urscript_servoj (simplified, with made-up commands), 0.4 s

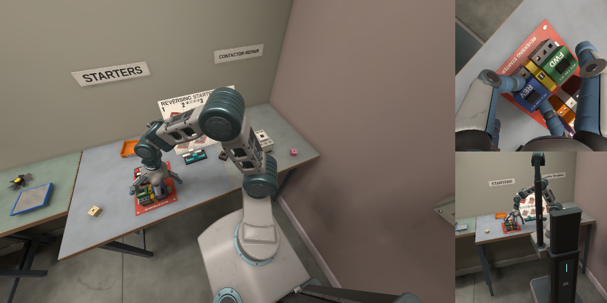R joints 28 -83 20 108 -9 39 62, 413 295 72, 2 24 -97, 100 -2 2, 33, tips 0 -25 156, 98 0 155, 0 26 156, -98 0 155. Torso joints 590. Base. Camera 8 131 697, 58 -25 -78, -40 -92 0
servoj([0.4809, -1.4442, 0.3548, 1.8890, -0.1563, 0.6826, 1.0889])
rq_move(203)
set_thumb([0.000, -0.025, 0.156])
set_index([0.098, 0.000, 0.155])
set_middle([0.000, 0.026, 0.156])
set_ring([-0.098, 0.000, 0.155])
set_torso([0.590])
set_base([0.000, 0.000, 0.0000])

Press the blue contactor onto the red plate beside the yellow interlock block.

servoj([0.4728, -1.4401, 0.3697, 1.8912, -0.1490, 0.6758, 1.0948])
rq_move(227)
set_thumb([0.000, 0.000, 0.142])
set_index([0.097, 0.000, 0.156])
set_middle([0.000, -0.012, 0.131])
set_torso([0.589])
set_base([0.000, 0.000, 0.0001])
